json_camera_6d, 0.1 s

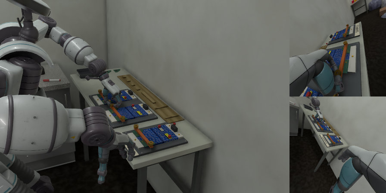R -101 234 983, -2 90 43, 51 -36 78, 119, tips 21 -14 152, 30 130 154, 6 130 155. L -192 56 1768, -1 90 43, -88 -22 43, 7, tips 28 -38 133, 26 -76 137, 9 -56 79. Base. Camera 824, 2 -91 -42
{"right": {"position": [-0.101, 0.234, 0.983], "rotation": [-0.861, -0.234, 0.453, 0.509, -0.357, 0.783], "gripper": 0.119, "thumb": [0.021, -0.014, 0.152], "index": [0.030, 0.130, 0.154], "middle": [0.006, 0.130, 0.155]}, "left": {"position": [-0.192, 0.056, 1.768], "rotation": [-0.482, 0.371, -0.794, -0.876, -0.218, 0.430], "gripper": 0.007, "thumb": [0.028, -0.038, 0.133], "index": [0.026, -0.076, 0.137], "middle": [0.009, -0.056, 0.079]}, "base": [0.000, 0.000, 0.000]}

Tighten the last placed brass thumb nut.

{"right": {"position": [-0.101, 0.234, 0.982], "rotation": [-0.860, -0.233, 0.453, 0.509, -0.358, 0.783], "gripper": 0.119, "thumb": [0.021, -0.014, 0.152], "index": [0.030, 0.130, 0.154], "middle": [0.006, 0.130, 0.155]}, "left": {"position": [-0.195, 0.058, 1.766], "rotation": [-0.492, 0.361, -0.792, -0.870, -0.230, 0.435], "gripper": 0.000, "thumb": [0.027, -0.042, 0.131], "index": [0.027, -0.071, 0.134], "middle": [0.009, -0.056, 0.079]}, "base": [0.000, 0.000, -0.001]}
